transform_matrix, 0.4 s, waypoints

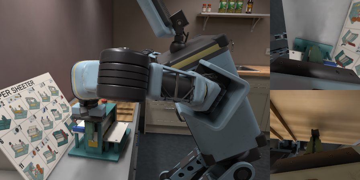R 424 -422 57, -49 9 -87, 19 -96 -20, 5. L 449 220 110, -1 0 -100, 99 -11 -1, 0. Base. Camera 256 834 471, 5 -96 -27, -100 -6 3
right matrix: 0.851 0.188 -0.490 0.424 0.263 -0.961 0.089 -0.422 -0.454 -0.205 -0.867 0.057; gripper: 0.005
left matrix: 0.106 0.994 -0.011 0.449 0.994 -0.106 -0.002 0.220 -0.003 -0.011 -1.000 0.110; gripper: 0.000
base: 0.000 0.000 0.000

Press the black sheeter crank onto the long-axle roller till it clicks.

right matrix: 0.658 0.489 -0.572 0.423 0.645 -0.758 0.094 -0.372 -0.388 -0.431 -0.815 0.062; gripper: 0.000
